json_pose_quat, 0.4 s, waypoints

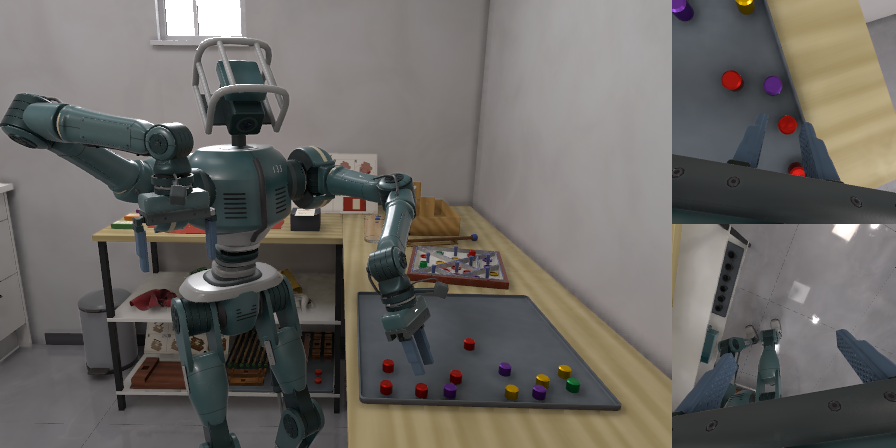R 383 -291 291, 0 0 -100, 0 -100 0, 110. L 638 88 71, 38 15 -91, 37 -93 0, 36. Base. Camera 1216 -552 583, -78 57 -26, 59 81 1
{"right": {"position": [0.383, -0.291, 0.291], "rotation": [0.000, -1.000, 0.000, 0.000], "gripper": 0.110}, "left": {"position": [0.638, 0.088, 0.071], "rotation": [0.040, -0.960, -0.186, -0.207], "gripper": 0.036}, "base": [0.000, 0.000, 0.000]}

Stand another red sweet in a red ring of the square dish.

{"right": {"position": [0.382, -0.291, 0.291]}, "left": {"position": [0.646, 0.081, 0.050], "rotation": [0.039, -0.959, -0.186, -0.212]}}
